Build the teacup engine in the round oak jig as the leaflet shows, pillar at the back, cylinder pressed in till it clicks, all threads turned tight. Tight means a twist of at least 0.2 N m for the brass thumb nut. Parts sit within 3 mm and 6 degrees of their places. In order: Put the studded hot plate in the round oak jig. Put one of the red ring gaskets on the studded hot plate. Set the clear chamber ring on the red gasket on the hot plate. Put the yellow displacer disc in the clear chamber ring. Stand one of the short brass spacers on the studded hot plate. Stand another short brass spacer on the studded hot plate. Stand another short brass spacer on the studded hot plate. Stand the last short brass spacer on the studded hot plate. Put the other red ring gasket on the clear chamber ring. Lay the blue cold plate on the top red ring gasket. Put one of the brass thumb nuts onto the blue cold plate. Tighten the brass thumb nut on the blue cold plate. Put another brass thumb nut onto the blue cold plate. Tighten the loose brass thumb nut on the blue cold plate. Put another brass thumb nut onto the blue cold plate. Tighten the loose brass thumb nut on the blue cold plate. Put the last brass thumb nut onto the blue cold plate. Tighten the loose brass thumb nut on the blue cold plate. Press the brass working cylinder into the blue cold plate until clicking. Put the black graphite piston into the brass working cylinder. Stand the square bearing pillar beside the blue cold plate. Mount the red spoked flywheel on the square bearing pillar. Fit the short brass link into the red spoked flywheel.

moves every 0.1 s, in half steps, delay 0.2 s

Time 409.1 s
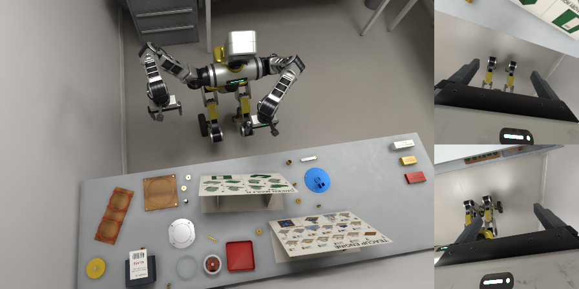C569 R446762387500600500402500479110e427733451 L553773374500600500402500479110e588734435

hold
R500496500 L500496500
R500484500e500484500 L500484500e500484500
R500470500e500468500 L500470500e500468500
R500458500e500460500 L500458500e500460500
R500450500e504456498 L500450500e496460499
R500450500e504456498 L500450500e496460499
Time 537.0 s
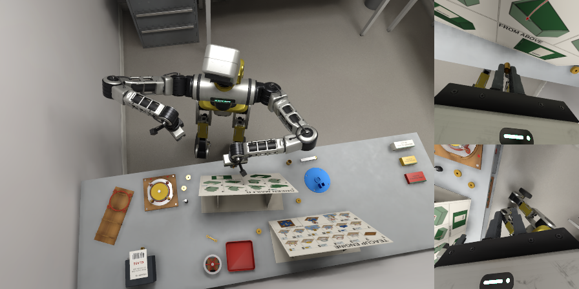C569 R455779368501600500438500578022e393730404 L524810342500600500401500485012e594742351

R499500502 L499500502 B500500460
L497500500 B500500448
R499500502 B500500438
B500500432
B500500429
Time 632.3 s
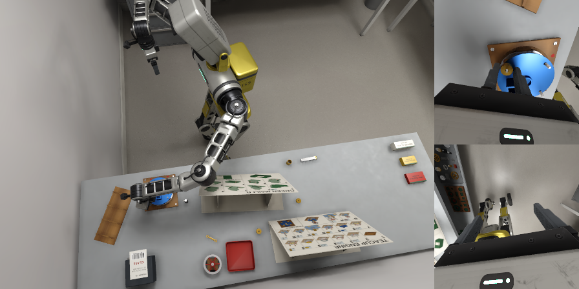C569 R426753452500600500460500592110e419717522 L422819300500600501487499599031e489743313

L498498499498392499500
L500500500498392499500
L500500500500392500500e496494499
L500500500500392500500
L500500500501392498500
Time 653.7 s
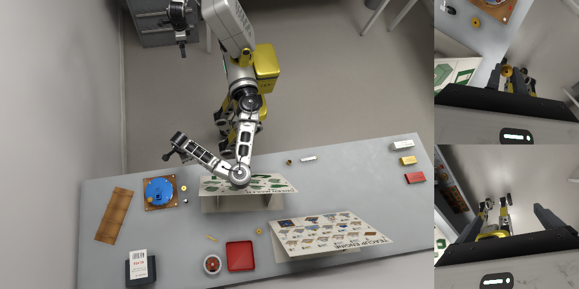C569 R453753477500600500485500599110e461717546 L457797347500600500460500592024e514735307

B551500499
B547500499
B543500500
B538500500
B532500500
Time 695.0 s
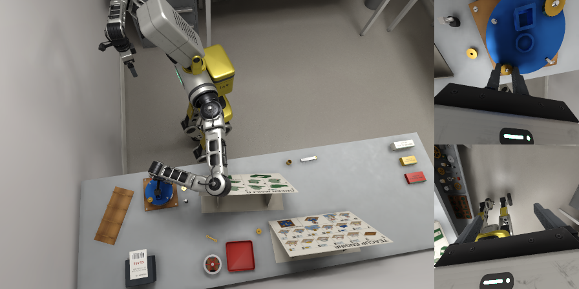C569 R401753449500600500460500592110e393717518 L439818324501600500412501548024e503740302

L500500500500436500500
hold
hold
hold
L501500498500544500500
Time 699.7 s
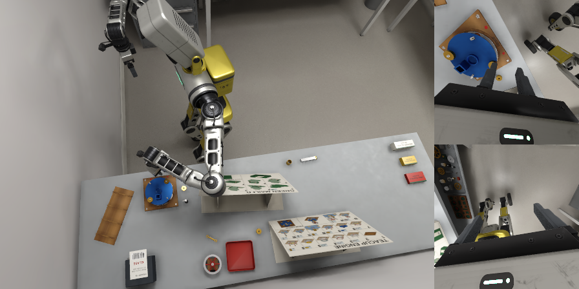C569 R401753449500600500460500592110e393717518 L438801336505600501554497584041e498736301

L508472523498464496500
L513470520500464497500
L516470512500464497500
L519472504498462496500
L524474498498462496500
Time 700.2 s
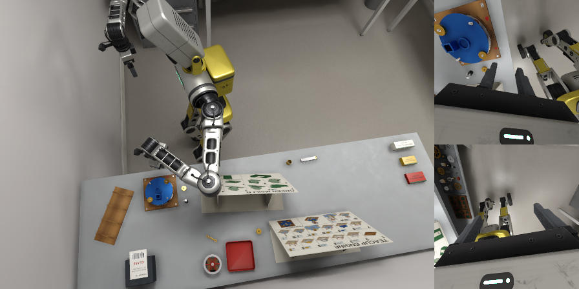C569 R401753449500600500460500592110e393717518 L440794342507600501522497598041e496735301

L526474492498464496500
L526476489498464496500
L525478486496464495500
L526480485495464496500
L528482483497464498500
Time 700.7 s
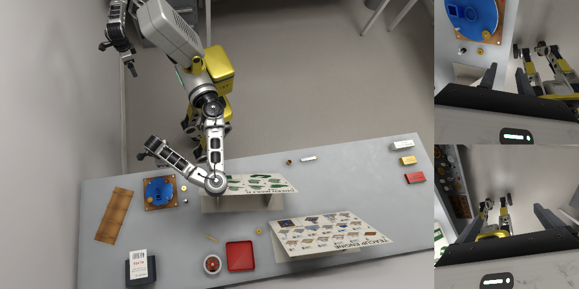C569 R401753449500600500460500592110e393717518 L447787341510599502486499599041e503733301

L527482480498464496500
L526480482496464495500
L526480482495464496500
L526482482495464496500
L526482482496464495500
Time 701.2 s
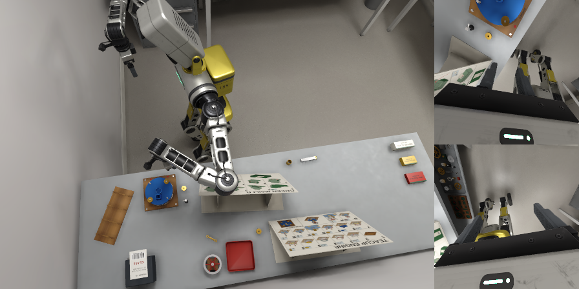C569 R401753449500600500460500592110e393717518 L454781336513599502453504588041e513733303

L526482482496464495500
L526482482495464496500
L526480482494464495500
L526480482494464495500
L526482482495464496500
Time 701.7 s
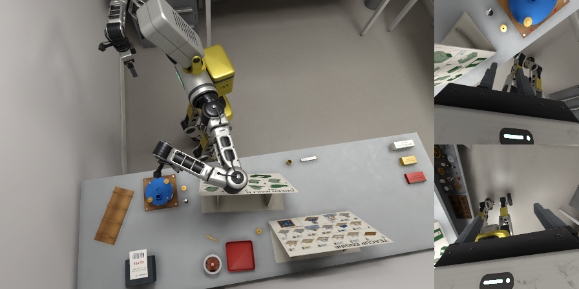C569 R401753449500600500460500592110e393717518 L462776331515599503426509566041e521734305

L526482482495464496500
L526480482494464495500
L526480482494466495500
L525484483494468495500
L520488487495474496500
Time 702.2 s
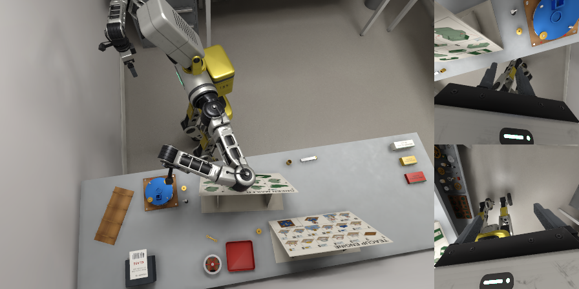C569 R401753449500600500460500592110e393717518 L469770325518598504407516533041e527735307

Re500502500 L516488489497478498500e517488508
L516488489497480498500e517482510
Re500500500 L521486485495472496500e522476511
L525482483494466495500e525474516
L526482482494464495500e527474517
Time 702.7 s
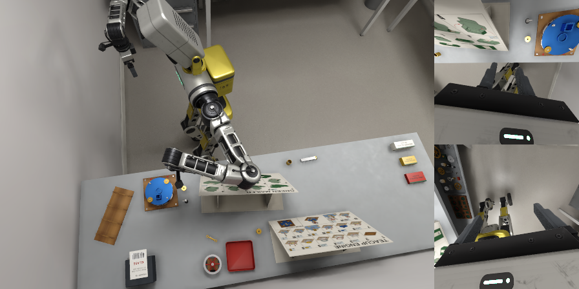C569 R401753449500600500460500592110e393717518 L474767322520598504403519513041e533732310

L526480482494464495500e524474518
L526480482492466494500e524472518
L525482483491468496500e521476518
L516490489494480498500e513486512
hold
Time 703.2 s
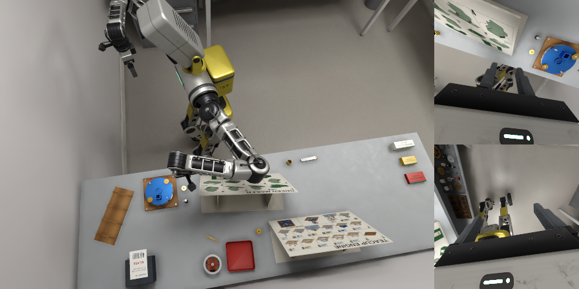C569 R401753449500600500460500592110e393717518 L481762317523597504405523478041e539725315

hold
hold
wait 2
L500502500
hold
hold
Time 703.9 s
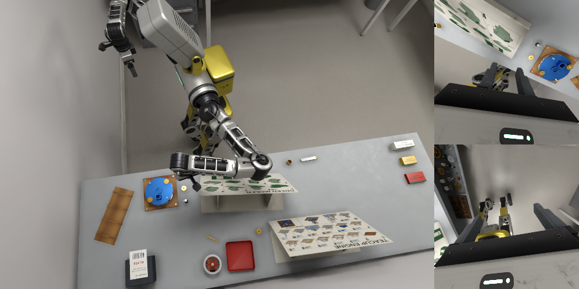C569 R401753449500600500460500592110e393717518 L482761316523597504407523473041e540724316

L501500498
hold
L503500500500496500500
L512492494498484499500e510480513
L521484485495472496500e519460524
L526482482491466496500e519448531
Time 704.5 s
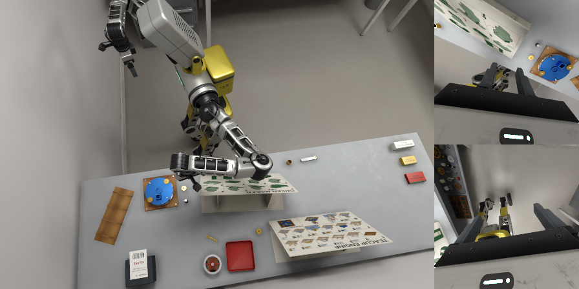C569 R401753449500600500460500592110e393717518 L483761316523597505407523470041e541722317

L525482479491464496500e518444536
L524482478491464496500e514438538
L524482478491464496500e507436540
L523484475491464496500e500434540
L522486474491466496500e494438538
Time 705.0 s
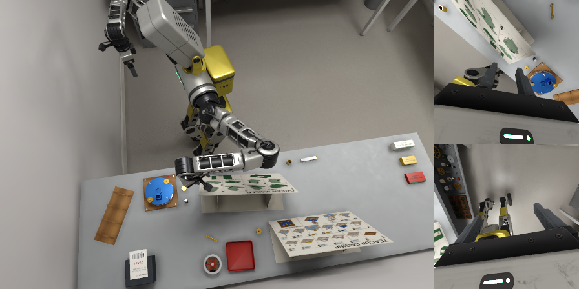C569 R401753449500600500460500592110e393717518 L491756310526596505426523437041e546706327

L520486473491466496500e493456527
L520488470491464496500e492476514
L518490469491464496500
L517492468489466494500
L514492468489466494500
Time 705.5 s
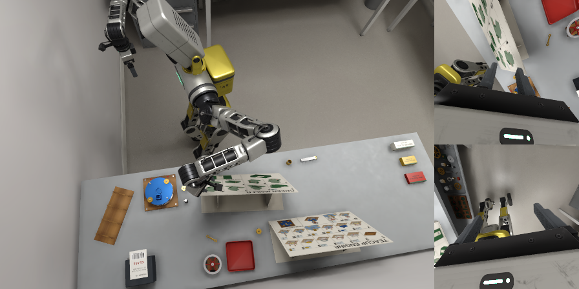C569 R401753449500600500460500592110e393717518 L496752303528596506449520416041e544696333

L512494467489466494500
L512496464489466494500
L510498463489466494500
L509498464489466494500
L506498465489466494500
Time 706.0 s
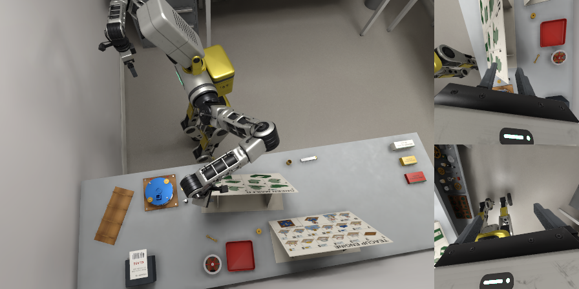C569 R401753449500600500460500592110e393717518 L499751293531595506481513403041e540693332

L506498465488466496500
L505500466488466496500
L506502472491472496500
L505504476492480497500
L506518482495488496500
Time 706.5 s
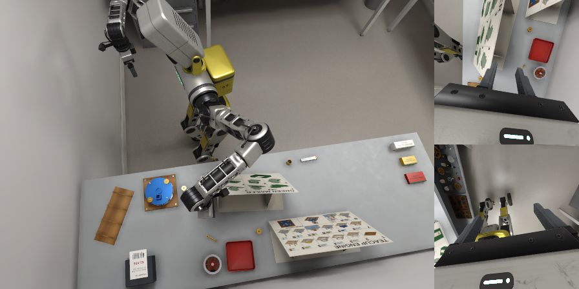C569 R401753449500600500460500592110e393717518 L501750283533594507516502401041e535691329

L511536486498496499500
L525556483
L539568481
L557572487
L569570494
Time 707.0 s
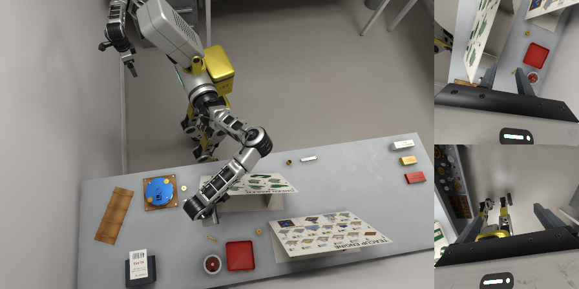C569 R401753449500600500460500592110e393717518 L507762278534594507521500402041e536695326

L576568492
L579564481
L579562474
L580560470
L581560468
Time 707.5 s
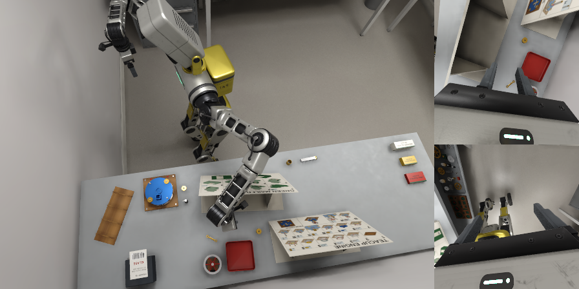C569 R401753449500600500460500592110e393717518 L527781274533594507521500402041e542700327

L579560467
L578560468
L574564470
L563574475
L547586480
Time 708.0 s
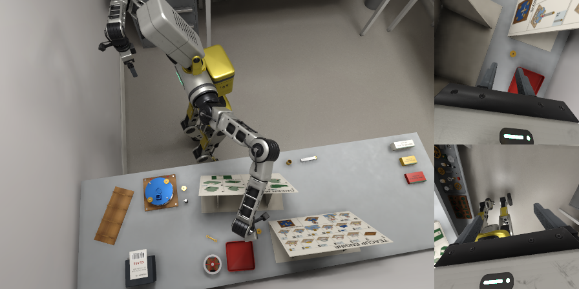C569 R401753449500600500460500592110e393717518 L547796266533594507521500402041e543710322

L526592489
L509590494
L501572498
L498550499
L498526499
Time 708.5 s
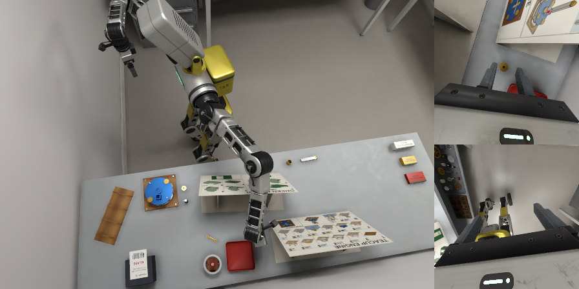C569 R401753449500600500460500592110e393717518 L556821263534594507521500402041e538723314

hold
hold
hold
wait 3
L501514506
L500526510500498500500
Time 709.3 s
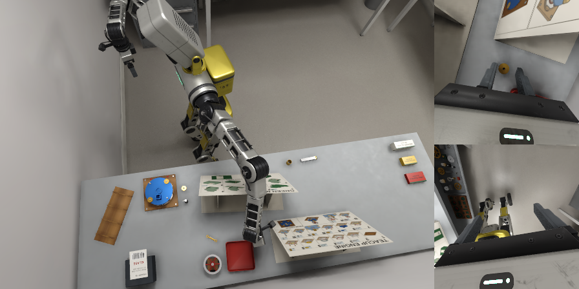C569 R401753449500600500460500592110e393717518 L556824262534594507521500402041e537725313

L498530506
L500524500
L500514500
hold
hold
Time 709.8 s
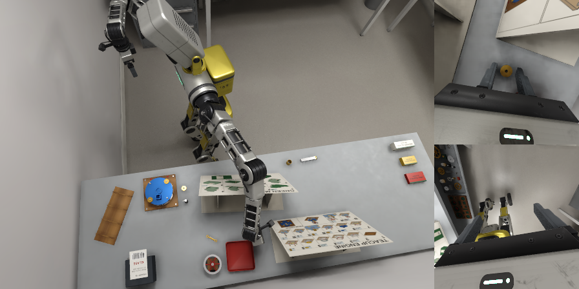C569 R401753449500600500460500592110e393717518 L556830264534594507521500402041e535729311

L500500500500500500475
hold
hold
hold
hold
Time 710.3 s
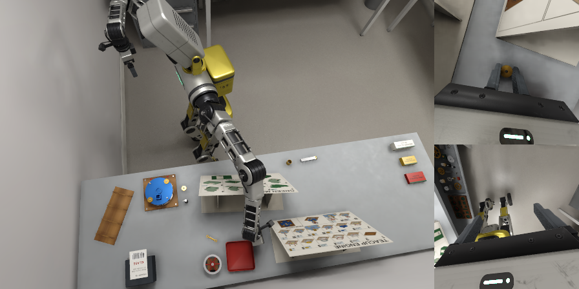C569 R401753449500600500460500592110e393717518 L556831264534594507521500402024e535729311

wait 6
L500472500
L499444502
L487418508
L467404511
L448400516
L431404523
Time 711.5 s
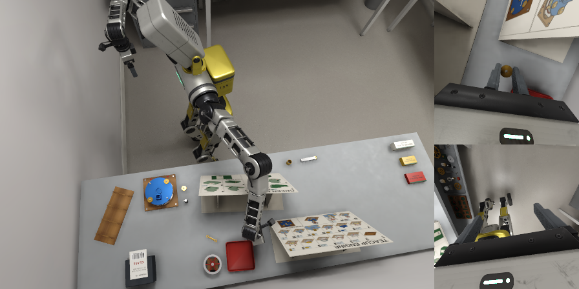C569 R401753449500600500460500592110e393717518 L551811265534594507521499402024e540718317

L424406526
L423408527
L423408527
L421406526
L421406526
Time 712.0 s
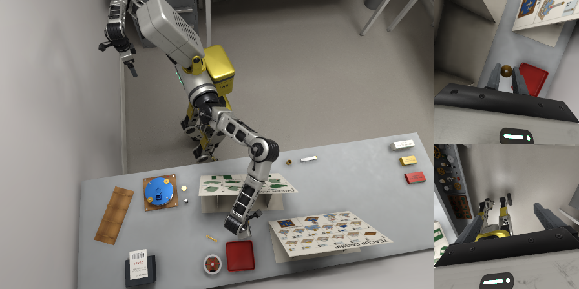C569 R401753449500600500460500592110e393717518 L533788271534594507521499402024e542703326

L423408527
L424410526
L427412525
L435422521
L444436518
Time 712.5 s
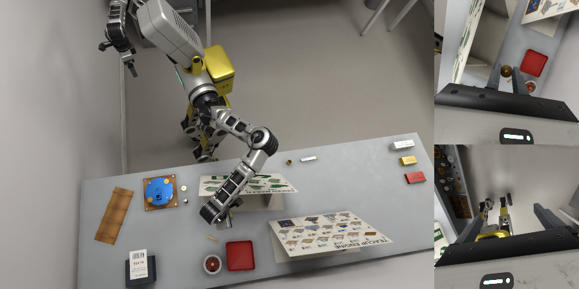C569 R401753449500600500460500592110e393717518 L512762278534594507521499402024e539695328

L459454515
L473468510
L485482504
Le493492502
hold
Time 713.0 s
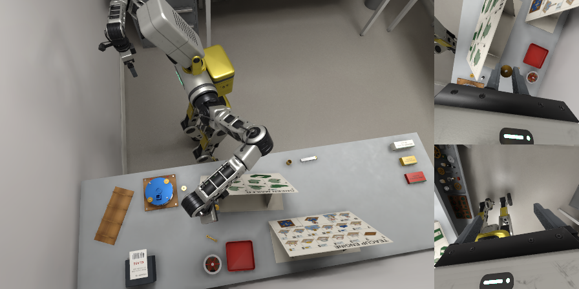C569 R401753449500600500460500592110e393717518 L501750282534594507521500402024e535692328

hold
B500500499
B500500490
B500500473
B500500456
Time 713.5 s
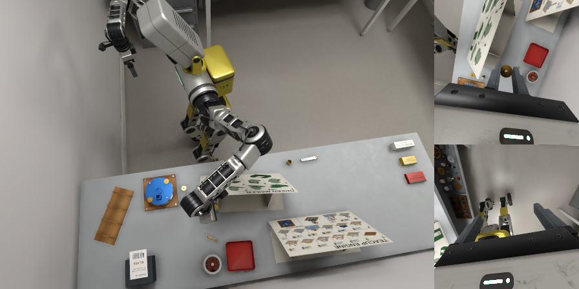C569 R401753451500600500462500593110e394717519 L498750281533594507519500402024e533692328

L497500500 B500500445
R500500503 L497500500 B500500441
B500500445
B500500456
B500500472
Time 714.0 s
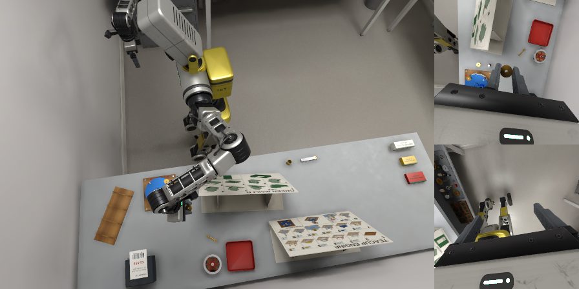C569 R407753468500600500482500598110e413717536 L467750282535594500499500400024e512692320

R500500497 L503500500
hold
hold
hold
hold
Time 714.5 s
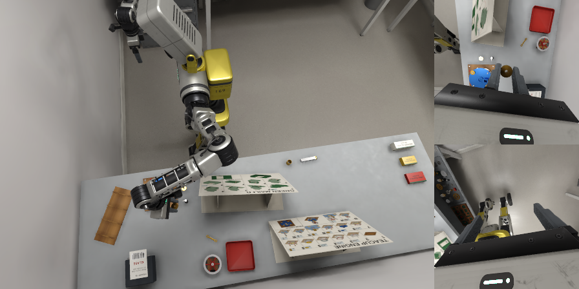C569 R408753470500600500485500599110e418717539 L463750283534594499496500400024e506692319

L498518506511508506500
L493538512520516513500
L482556524533528519500
L469566535539538524500
L456564542539542529500
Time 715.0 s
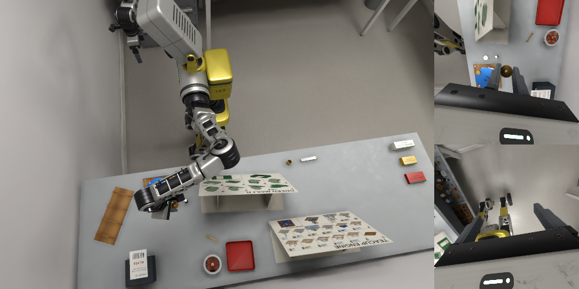C569 R408753470500600500485500599110e418717539 L460760287525596512479517404024e509697316

L447556545536544529500
L439546552533548529500
L434536556530550530500
L430526558526552529500
L428516561523554529500
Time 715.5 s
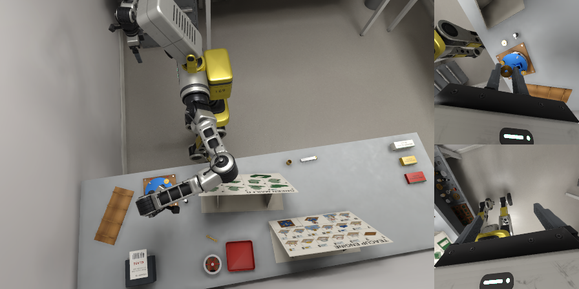C569 R408753470500600500485500599110e418717539 L444773301509593535433532433024e507712308

L426504562520554530500
L427496565517554530500
L430488568513556530500
L433480567510558530500
L436472567507558528500
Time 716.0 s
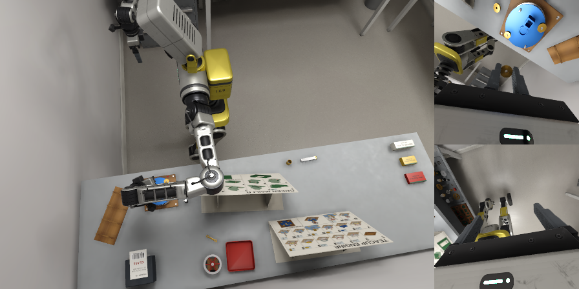C569 R408753470500600500485500599110e418717539 L424772319506589546403516483024e494729301

L440466568504558528500
L446460567501558528500e408554509
L450456567498558526500e410522513
L458452566494558525500e418494514
L462448564491558526500e424476516
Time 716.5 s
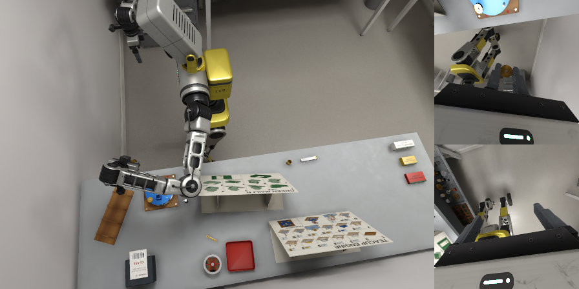C569 R408753470500600500485500599110e418717539 L409762337509590543408491538024e470746302

L469446562489560524500e430458518
L473444560486558522500e440442518
Re502498501 L481442556482558521500e450428520
L486440552479558522500e458422523
L491438548475556521500e467414528
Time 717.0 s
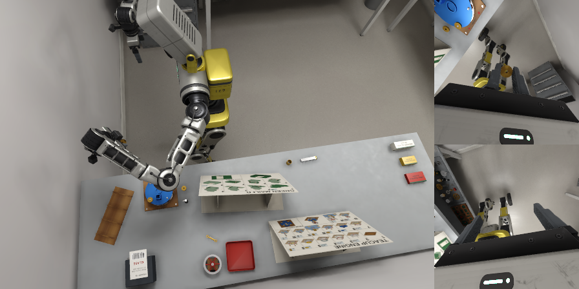C569 R408753470500600500485500599110e418717539 L402748352509596527442483580024e451733307

L495438544471552519500e473410533
L501448533475540514500e486422529
L502464521481528509500e495440524
L502482511489516504500
L500494503
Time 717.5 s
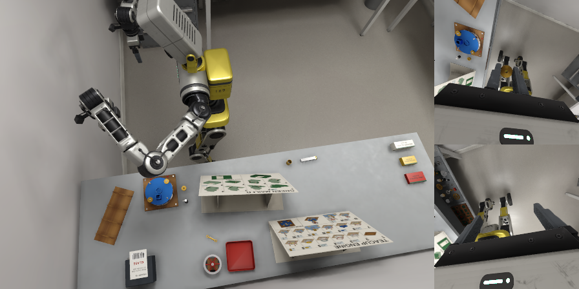C569 R408753470500600500485500599110e418717539 L401734363501600501483499598024e445712315

hold
hold
B500500501
B500500506
B500500516
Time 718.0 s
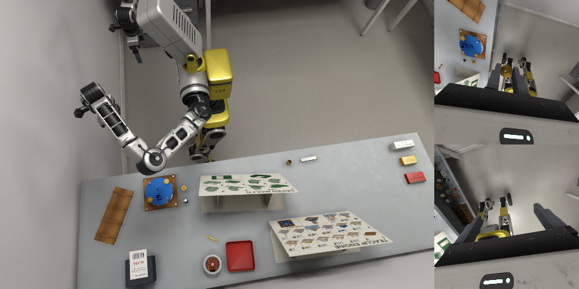C569 R408753470500600500485500599110e418717539 L401733363500600500485500599024e445711316

B500500528
L501500498 B500500539
R500500497 B500500548
L501500498 B500500556
B500500564
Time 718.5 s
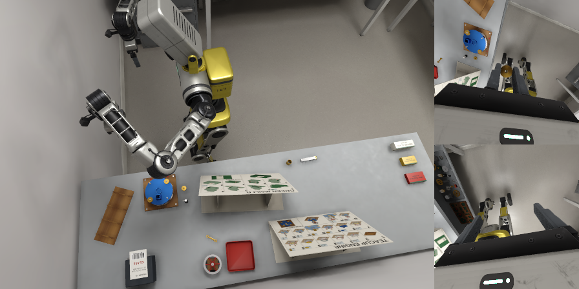C569 R404753460500600500473500596110e406717530 L410733353500600500473500596024e459711312

B500500570
B500500574
B500500576
B500500577
B500500576
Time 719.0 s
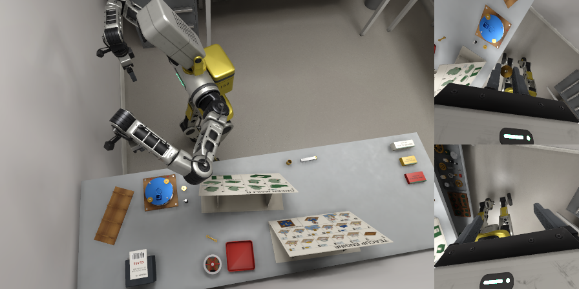C569 R399753434500600500446500584110e383717505 L437733334500600500446500584024e492711308

B500500573
B500500568
B500500561
B500500553
B500500545
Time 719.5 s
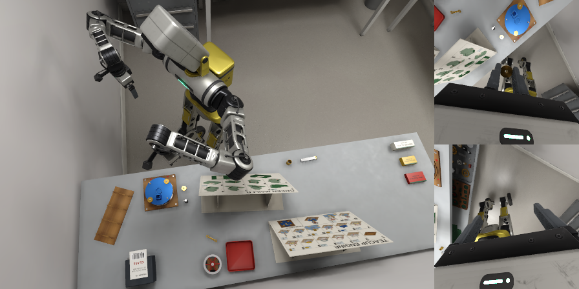C569 R401753412500600500426500567110e367717474 L464733324500600500426500567024e525711314

B500500535
B500500524
R499500502 B500500513
L497498500
R499500502
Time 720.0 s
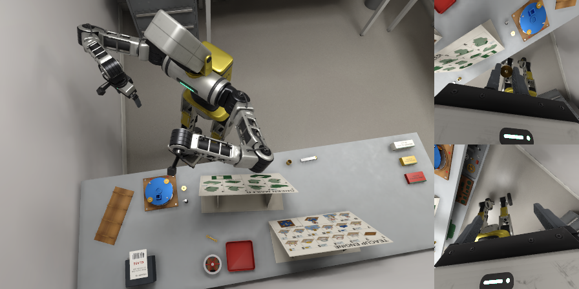C569 R404753403500600500420500560110e363717460 L475733322500600500420500559024e539711320

L499500502
hold
hold
hold
L488524493497496500500e503496502
L476552485493490502500e506492505
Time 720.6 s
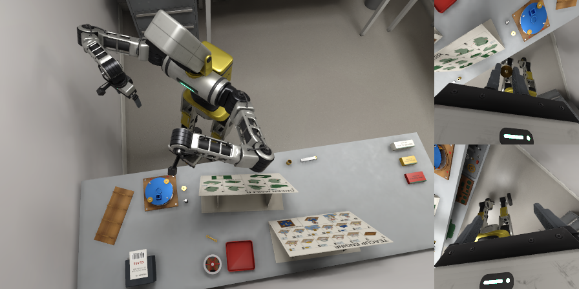C569 R404753403500600500420500560110e363717460 L474733323500600500420500560024e539711320

L465576477491486506500e502500501
L456592472488482506500e489516492
L451604469488480506500e478528486
L449610467486480505500
L449610467485480506500
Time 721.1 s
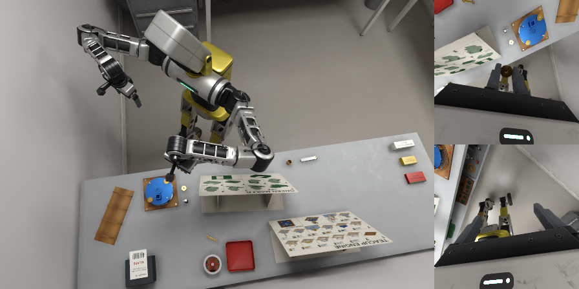C569 R404753403500600500420500560110e363717460 L466752317498600492413502549024e537713319

L448610469485480506500
L449610467487478508500
L448612466487478508500
L449610467485480506500
L453606470485480506500
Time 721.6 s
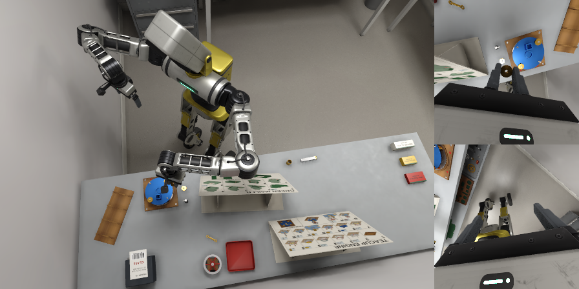C569 R404753403500600500420500560110e363717460 L452782308496598479405502531024e525725315

L463596475487482508500
L475582484489486504500
L487564490492490504500
L495546496495492504500e486518502
L500524500
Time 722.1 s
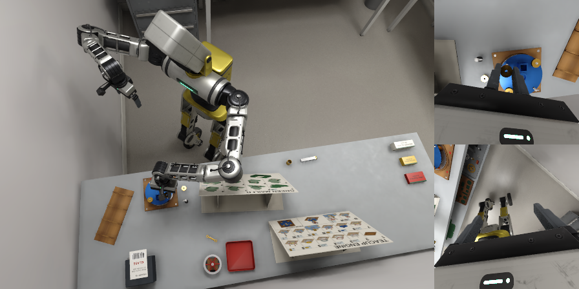C569 R404753403500600500420500560110e363717460 L442808302496595468401501515024e513737315

hold
hold
hold
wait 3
L498500499
L498502496500504500500
